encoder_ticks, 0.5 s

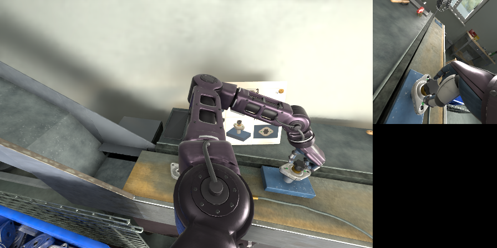R joints 91 71 100 112 -92 -43 9, -209 -479 129, 0 -1 -100, -99 16 -1, 29, tips 13 11 104, 13 67 105, 6 37 62, -8 34 55, -18 33 50. Torso joints 594. Base. Head -72 42. Camera 76 -83 577, 23 -70 -67, -95 -31 0
3086,2853,3184,3317,1006,1556,2156,29,13,11,104,13,67,105,6,37,62,-8,34,55,-18,33,50,594,0,0,2048,1230,2526

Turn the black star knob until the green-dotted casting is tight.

3106,2865,3175,3397,1293,1530,1694,29,13,10,104,13,68,105,6,37,62,-9,34,56,-18,34,50,594,0,0,2048,1231,2526
